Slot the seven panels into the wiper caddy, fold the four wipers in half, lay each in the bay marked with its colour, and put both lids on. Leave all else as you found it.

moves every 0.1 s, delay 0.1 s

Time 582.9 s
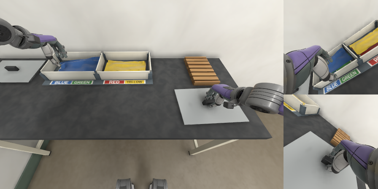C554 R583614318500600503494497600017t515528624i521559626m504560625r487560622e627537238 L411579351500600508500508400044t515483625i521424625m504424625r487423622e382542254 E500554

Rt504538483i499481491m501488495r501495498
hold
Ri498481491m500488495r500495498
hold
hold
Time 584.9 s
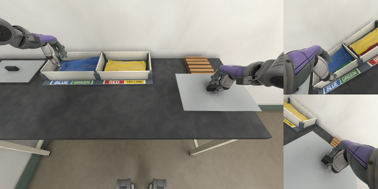C554 R578590321500600502494498600012t517531624i523558625m504558625r487557621e627534238 L411579351500600508500508400044t515483625i521424625m504424625r487423622e382542254 E500554

hold
R497499502
R492499505
R486499508
R481499511t501534483i504478490
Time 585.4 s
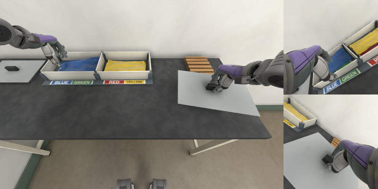C554 R577590322500600502494498600011t517532624i516559625m504557625r488554620e627534239 L411579351500600508500508400044t515483625i521424625m504424625r487423622e382542254 E500554

R476499515
R471499518t500534484
R468499520
R468498519
R467498520
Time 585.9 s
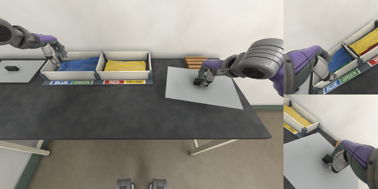C554 R565590329500600502494498600011t517532624i516559625m504557625r488554620e622540254 L411579351500600508500508400044t515483625i521424625m504424625r487423622e382542254 E500554

R466498520e480508535
R467499520t499534484i504477490
R467499520
R466499520500499500500
R466498520
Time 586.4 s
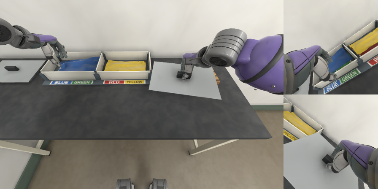C554 R547590340500600502494498600011t516532624i516559625m504557625r488554620e611545272 L411579351500600508500508400044t515483625i521424625m504424625r487423622e382542254 E500554

R467498520
R467499520t498534484i504476489e472502525
R468499519e471500524
R468498519e471500522
R467499519i501478490r500497499e469501521
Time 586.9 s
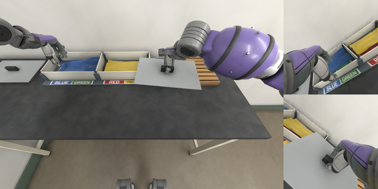C554 R529590351500600502493498600011t515532624i519559625m504557625r488556620e596547286 L411579351500600508500508400044t515483625i521424625m504424625r487423622e382542254 E500554

R467498520
R467498520i500480491
R467499520
R467499520i498482492r501494498
R466499520
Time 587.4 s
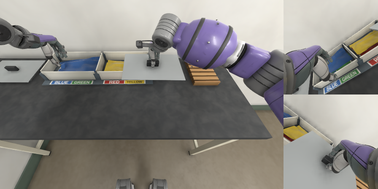C554 R514590359501600502493498600012t515531624i522558625m505558625r487557621e579548295 L411579351500600508500508400044t515483625i521424625m504424625r487423622e382542253 E500554

R467498520
R467498520e461493510
R467498520501499500500e460492508
R467499520e458493506
R466499520e454493503
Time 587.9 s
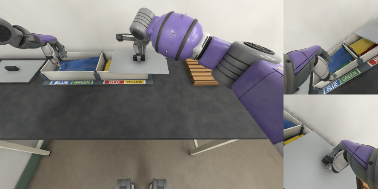C554 R495590371501600502493498600012t514531624i521558625m504558625r487557621e558546301 L411579351500600508500508400044t515483625i521424625m504424625r487423622e382542253 E500554

R467499520500500500500e451491500
R468499519e448486497
R471501518e446486492
R480505513e457492492
R489511507e472500492
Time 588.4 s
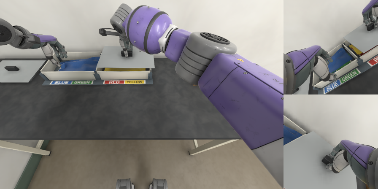C554 R479590381501600501493499600012t514531624i521558625m504558625r487557621e532540300 L411579351500600508500508400044t515483625i521424625m504424625r487423622e382542253 E500554

R497513503t501534484i499481492m500487493r501494497e487504495
R499510501
R501506500
Ri501480491m502488494
hold
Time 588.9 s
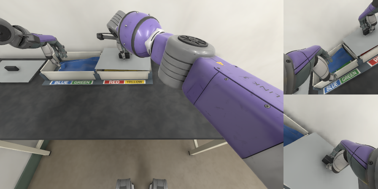C554 R476595382501600502492498600012t514531624i519559625m503557625r488556620e524541298 L411579351500600508500508400044t515483625i521424625m504424625r487423622e382542253 E500554

R500499500
Ri496485494m500488494r500495498
Rt502536484i495487495
hold
Ri498482492
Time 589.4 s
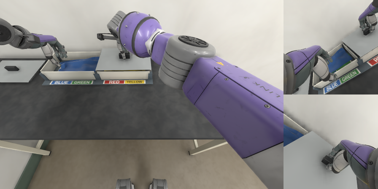C554 R476595382501600502493498600012t514531624i522558625m504557625r487556620e524541298 L411579351500600508500508400044t515483625i521424625m504424625r487423622e382542253 E500554

hold
R499500500i500480491r501495498
R498501500
R497502499
R497502499i496484493
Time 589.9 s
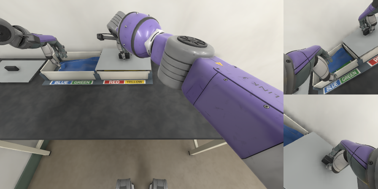C554 R476595383501600502493498600012t515531624i524558625m504557625r487556621e523541297 L411579351500600508500508400044t515483625i521424625m504424625r487423622e382542253 E500554

R498502500
R499501500
R500501500t503535484i499482492
R500502500
R500502500
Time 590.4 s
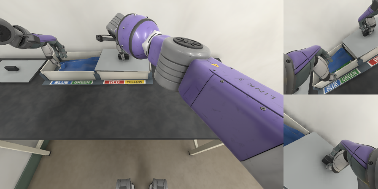C554 R475597382501600502493498600012t515531624i522558625m504557625r487556620e522542297 L411579351500600508500508400044t515483625i521424625m504424625r487423622e382542253 E500554

R500502500i497483493
R500501500
R500502500
R499502499
R499502499
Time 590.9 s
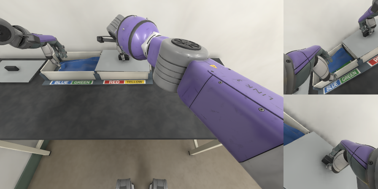C554 R475598383501600502492498600012t515531624i522558625m504557625r487556620e521542296 L411579351500600508500508400044t515483625i521424625m504424625r487423622e382542254 E500554

R500502500i498481492r501494497
R500503500
R500499500
hold
hold
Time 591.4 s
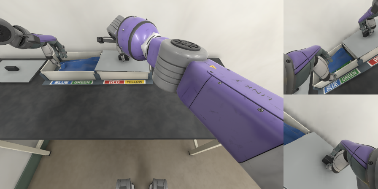C554 R475598382500600502492498600012t515531624i520559625m504557625r488556620e521542296 L411579351500600508500508400044t515483625i521424625m504424625r487423622e382542254 E500554

hold
hold
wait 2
R500499501500499500500
R501498501500498500500
R501497501501498500500
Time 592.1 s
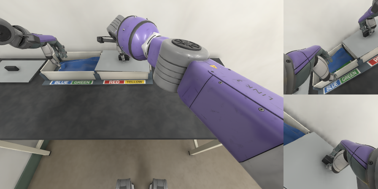C554 R475598382500600502492498600012t515531624i520558625m504557625r488556620e521542296 L411579351500600508500508400044t515483625i521424625m504424625r487423622e382542254 E500554

R501498500501498500500
hold
R500499500
hold
hold
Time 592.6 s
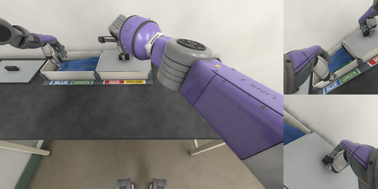C554 R475598383500600502489498599012t515531624i519559625m504557625r488556620e524543297 L411579351500600508500508400044t515483625i521424625m504424625r487423622e382542253 E500554

hold
hold
R500499500500499500500
R500499499
R500499499500498501500
hold
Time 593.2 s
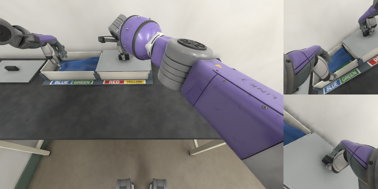C554 R475597382500600502488498599012t515531624i519559625m504557625r488555620e524543297 L411579351500600508500508400044t515483625i521424625m504424625r487423622e382542253 E500554

R501500500500499501500
R499501499
R500501500
R500501500
R500501500
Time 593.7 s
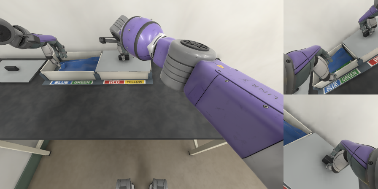C554 R475598382499600502486497599012t515531624i519559625m504557625r488555620e526543298 L411579351500600508500508400044t515483625i521424625m504424625r487423622e382542253 E500554

R500502500
R500503500
hold
R500504499
R500505499
R500499500
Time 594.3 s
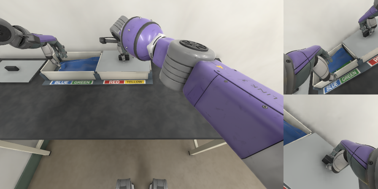C554 R475598383499600503486497599012t515531624i519559625m504557625r488555620e525544298 L411579351500600508500508400044t515483625i521424625m504424625r487423622e382542254 E500554

hold
hold
R500500500
hold
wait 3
R500500501500499500500
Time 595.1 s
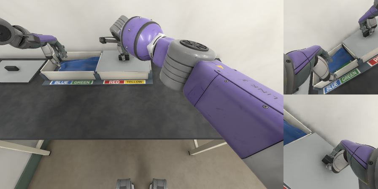C554 R475598382499600502486498599012t515531624i519559625m504557625r488555620e525543298 L411579351500600508500508400044t515483625i521424625m504424625r487423622e382542254 E500554

R501500502
hold
R500500502
R500500501501499500500
hold
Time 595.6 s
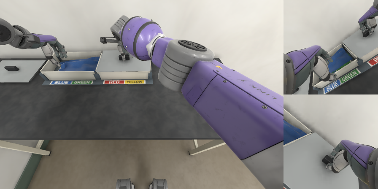C554 R475598383499600502485498599012t515531624i519559625m504557625r488555620e524543297 L411579351500600508500508400044t515483625i521424625m504424625r487423622e382542253 E500554

R501499500500500500500
Rt502534485i501480491r500496498
hold
R500500500i498482492
R500501501i495488495
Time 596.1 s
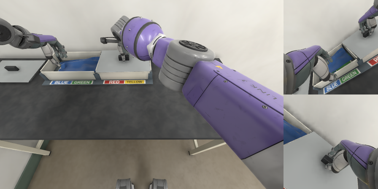C554 R475598383499600502485497599012t517530624i526558625m504556625r487555619e525543298 L411579351500600508500508400044t515483625i521424625m504424625r487423622e382542253 E500554

R500502501t500536484i496487495
R500502500i498483492
R500503499
R500503500
R500503500
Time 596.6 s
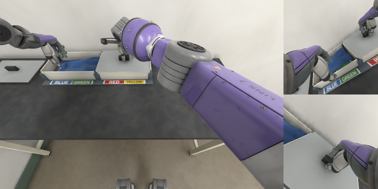C554 R475599383498600503484497599012t516531624i522559625m504557625r487555619e524544297 L411579351500600508500508400044t515483625i521424625m504424625r487423622e382542254 E500554

hold
hold
R501502499
R501502498
R501501498
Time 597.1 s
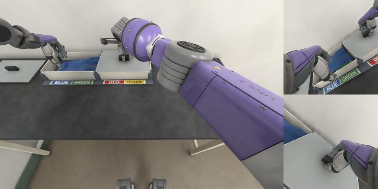C554 R475599383499600503484497599012t516531624i521559625m504557625r487555619e524544297 L411579351500600508500508400044t515483625i521424625m504424625r487423622e382542254 E500554

R501501498t500534485i499481493
hold
hold
Ri496483493
hold
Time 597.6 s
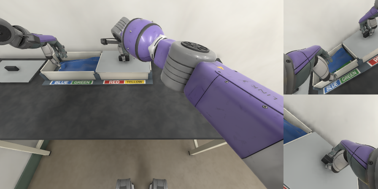C554 R475599383499600503485497599012t517531624i524559626m504557625r487555619e526544298 L411579351500600508500508400044t515483625i521424625m504424625r487423622e382542254 E500554

hold
R501504500t499534485i498481492r501496498
R501507500
R501509500
R501510500
R501511500
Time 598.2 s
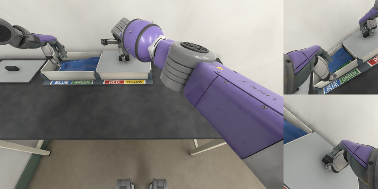C554 R475599383498600503484497599012t516531624i521559625m504557625r487555619e526545298 L411579351500600508500508400044t515483625i521424625m504424625r487423622e382542254 E500554

R501512500
Rt504536483i499479491m501490496r500500501
hold
hold
Ri493480491m500490495r501498500
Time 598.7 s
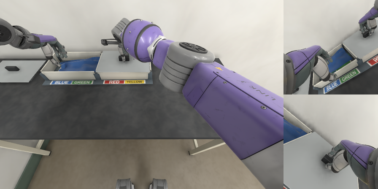C554 R475600383498600503485496599011t518531624i525559625m505556625r487555620e525545298 L411579351500600508500508400044t515483625i521424625m504424625r487423622e382542254 E500554

R499501501500500500500
R499504500
R499508500500499500500i501479490r500496499
R499508498
R499508499499500500500
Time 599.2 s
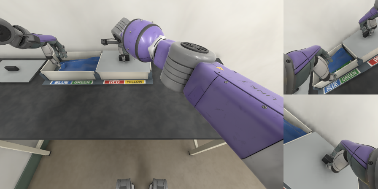C554 R475600383499600503484496599011t517532624i519559625m505557625r488556621e526545298 L411579351500600508500508400044t515483625i521424625m504424625r487423622e382542254 E500554

R498508499
hold
hold
R499506499
R499505499
R499503499t500535483i497479491r501496498
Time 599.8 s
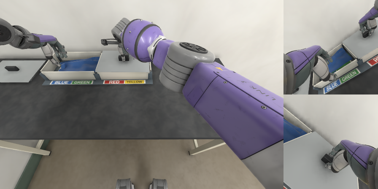C554 R475600383499600503484497599011t519532624i523559625m505557625r488555621e525545298 L411579351500600508500508400044t515483625i521424625m504424625r487423622e382542254 E500554

R499502499
hold
R499502499
hold
hold
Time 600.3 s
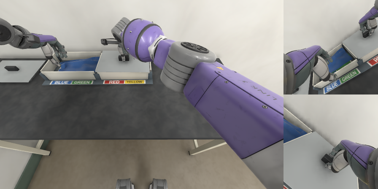C554 R475599383499600503484497599011t519532624i522560625m505557625r488555621e526545298 L411579351500600508500508400044t515483625i521424625m504424625r487423622e382542254 E500554

R499502500t499526490i499484494m500491497r500497499
Rt499509497i499494498m500497499r500499500
R499501500t500499500i500501500m500501500r500501500
Rt500499500i500501500r500501500
Rt500499500i500502500m500502500r500502500
R499500499t500499500i500502500m500502500r500503500
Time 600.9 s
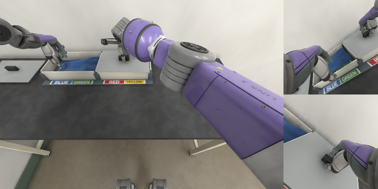C554 R475600383499600503484497599015t519530624i522562626m505559625r488557621e526544298 L411579351500600508500508400044t515483625i521424625m504424625r487423622e382542254 E500554

Rt499495500i500505500m500507500r500508500
Rt498489500i500511499m500511500r500509500
Rt497492500i500509500r500510500
Rt497494500i500505500m499506500r500508500
R500498500t497498500
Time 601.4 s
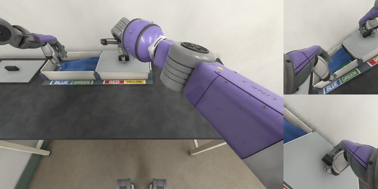C554 R475600382499600503484497599035t517521624i522572625m505571625r488568621e526545298 L411579351500600508500508400044t515483625i521424625m504424625r487423622e382542254 E500554

R500493500
R500486501t499501501e504490503
R501480500t500502500r500501500e507486505
R502475499
R505472497
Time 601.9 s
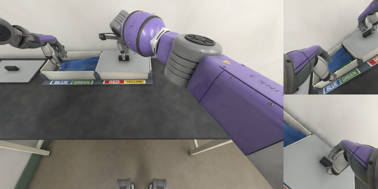C554 R475593382499600503484497599036t515521624i522572625m504572625r488572621e528541299 L411579351500600508500508400044t515483625i521424625m504424625r487423622e382542254 E500554

R512475494
R522482490500501500500
R530491485500502500500
R534496482501502500500
R537498481500502500500
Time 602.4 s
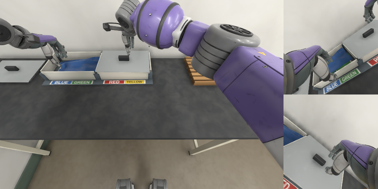C554 R485584378499600504486496599036t515522624i522572625m504572625r488573621e544538302 L411579351500600508500508400044t515483625i521424625m504424625r487423622e382542253 E500554

R537498481500502500500
R537497482500502500500
R536498481500502499500
R537498481
R536498482500502500500
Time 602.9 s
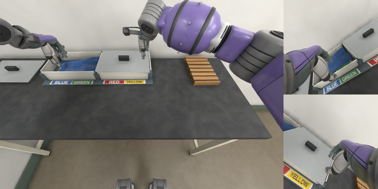C554 R504582368499600505490495599036t515522624i522572625m504572625r488573621e569540300 L411579351500600508500508400044t515483625i521424625m504424625r487423622e382542253 E500554

R536498482500502500500
R536498482500502500500
R536498481500502500500e536497482
R536498481500502500500
R536498482500502500500
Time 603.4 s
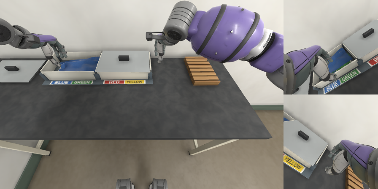C554 R521581359499600506493494600036t515522624i522572625m504572625r488573621e588541292 L411579351500600508500508400044t515483625i521424625m504424625r487423622e382542253 E500554

R536498482500502499500
R537498482500502499500
R536497481500502500500
R535497482500502500500
R535497482e526493472
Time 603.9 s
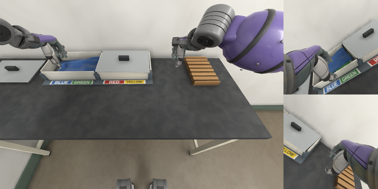C554 R541580349500600508497492600036t515522624i522572625m504572625r488573621e604540280 L411579351500600508500508400044t515483625i521424625m504424625r487423622e382542254 E500554

R531498484500501500500e522493474
R526498487500501500500e518494477
R520500490500501500500
R514499494500501500500
R507500496
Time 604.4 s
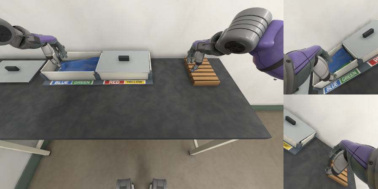C554 R555579342500600508498492600036t515522624i522572625m504572625r488573621e615538268 L411579351500600508500508400044t515483625i521424625m504424625r487423622e382542254 E500554

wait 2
R500500500
B500501500
B500503500
B501507500
B501511500
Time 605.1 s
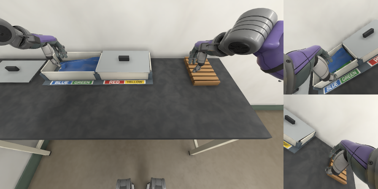C554 R556579342500600508499492600036t515522624i522572625m504572625r488573621e616537266 L411579351500600508500508400044t515483625i521424625m504424625r487423622e382542254 E500554

B502515500
B502518500
B502521500
B502524500
B503527500
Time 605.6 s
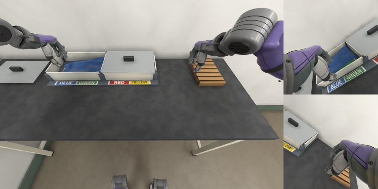C554 R556579342500600508499492600036t515522624i522572625m504572625r488573621e615537266 L411579351500600508500508400044t515483625i521424625m504424625r487423622e381542254 E500554

B503530500
B503533500
B504535500
B504537500
B504538500
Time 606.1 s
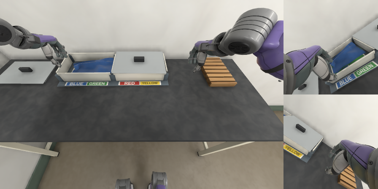C554 R556579342500600508499492600036t515522624i522572625m504572625r488573621e616537266 L411579351500600508500508400044t515483625i521424625m504424625r487423622e382542254 E500554

B504539500
B504540500
B504541500
B504542500
B504542500
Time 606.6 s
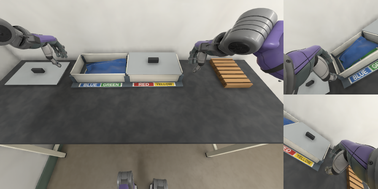C554 R556579342500600508499492600036t515522624i522572625m504572625r488573621e614537266 L411579351500600508500508400044t515483625i521424625m504424625r487423622e380542254 E500554

B504541500
B504540500
B504539500
B504537500
B504536500
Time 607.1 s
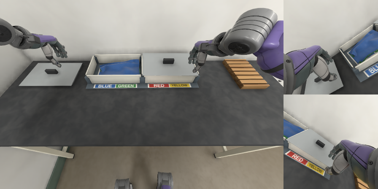C554 R556579342500600508499492600036t515522624i522572625m504572625r488573621e616537266 L411579351500600508500508400044t515483625i521424625m504424625r487423622e382542254 E500554

B504534500
B503531500
B503529500
B502527500
B502524500
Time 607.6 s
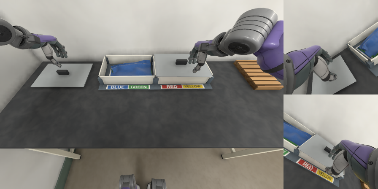C554 R556579342500600508499492600036t515522624i522572625m504572625r488573621e615537266 L411579351500600508500508400044t515483625i521424625m504424625r487423622e381542254 E500554

B502520500
R501500500 B502517500
B502513500
B501510500
B501506500
